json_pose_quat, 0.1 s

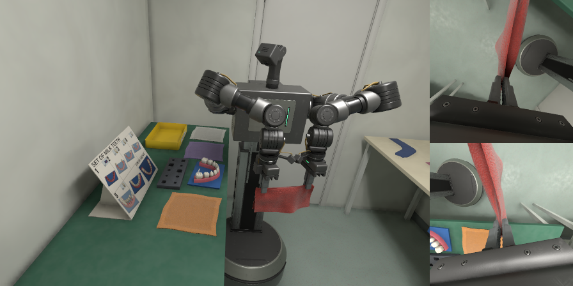R 516 -89 1032, 0 0 -100, 98 21 0, 6. L 477 94 1031, 0 -1 -100, -98 -20 0, 5. Base. Camera 1310 -307 1588, -90 3 -43, 1 100 6
{"right": {"position": [0.516, -0.089, 1.032], "rotation": [0.001, -0.629, -0.777, -0.002], "gripper": 0.006}, "left": {"position": [0.477, 0.094, 1.031], "rotation": [0.002, 0.775, -0.632, 0.003], "gripper": 0.005}, "base": [0.000, 0.000, 0.000]}

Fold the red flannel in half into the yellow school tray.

{"right": {"position": [0.518, -0.090, 1.031], "rotation": [0.000, -0.628, -0.778, 0.000], "gripper": 0.004}, "left": {"position": [0.478, 0.096, 1.030], "rotation": [0.000, 0.777, -0.630, -0.001], "gripper": 0.000}, "base": [-0.047, 0.000, -0.003]}
